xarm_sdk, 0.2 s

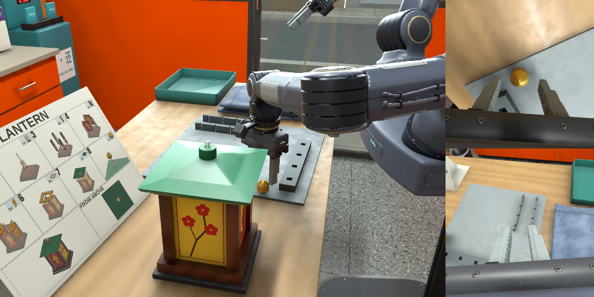R 351 -279 347, 71 2 -71, 3 -100 0, 24. L 438 88 58, 0 0 -100, 70 -71 0, 54. Base. Camera 480 995 582, 5 -89 -45, -100 -6 -1
right.set_servo_cartesian([351.3, -279.2, 347.4, -179.9, -44.9, 1.9])
right.set_gripper_position(183)
left.set_servo_cartesian([437.6, 87.6, 58.2, -179.8, 0.0, 44.4])
left.set_gripper_position(421)
base.move(0.0, 0.0, 0.0)

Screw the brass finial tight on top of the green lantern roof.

right.set_servo_cartesian([351.3, -279.1, 347.4, -179.8, -44.9, 1.8])
left.set_servo_cartesian([437.2, 88.1, 36.3, -180.3, 0.0, 44.9])
base.move(0.1, 0.0, 0.0)
